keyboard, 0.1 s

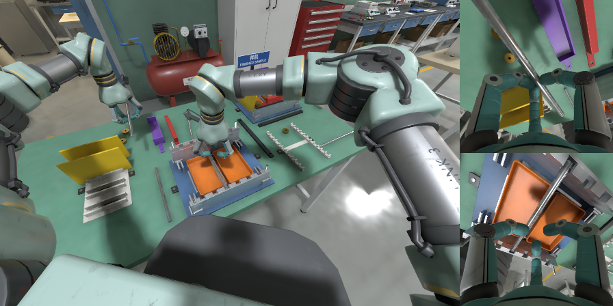R -48 418 372, -4 100 7, 88 0 47, 25, tips 0 -21 133, 18 10 132, -18 10 132. L -387 408 527, 1 100 0, 89 -1 45, 7, tips 0 14 130, 7 -8 129, -6 -8 130. Base. Camera 1334, 1 75 66, 100 -1 0

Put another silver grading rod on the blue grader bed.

R> d2 w1 L> d2 w1 x7 B 13 -19 1.8
